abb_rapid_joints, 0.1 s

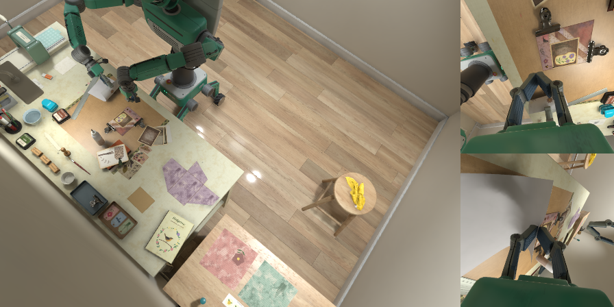R joints 99 34 77 93 -45 -43 -142, 537 -29 822, -2 77 -64, -1 64 77, 2. L joints 137 18 42 89 -38 -66 -50, 538 163 888, 0 -9 -100, 100 0 0, 0. Torso joints 111. Base. Camera 956 1031 2294, -35 -18 -92, -63 77 9
T_ROB_R: MoveAbsJ [99.3,33.5,77.0,93.5,-44.6,-42.9,-141.9], vmax, fine, tool0;
T_ROB_R: g_MoveTo 2.2;
T_ROB_L: MoveAbsJ [136.6,18.3,41.9,89.1,-38.3,-66.2,-49.5], vmax, fine, tool0;
T_ROB_L: g_MoveTo 0.0;
Set_torso [111.3];
Set_base [0.0,0.0,0.0];

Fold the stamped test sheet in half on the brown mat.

T_ROB_R: MoveAbsJ [99.3,33.4,76.9,93.6,-44.7,-42.7,-141.8], vmax, fine, tool0;
T_ROB_R: g_MoveTo 0.0;
Set_base [0.0,0.1,0.0];
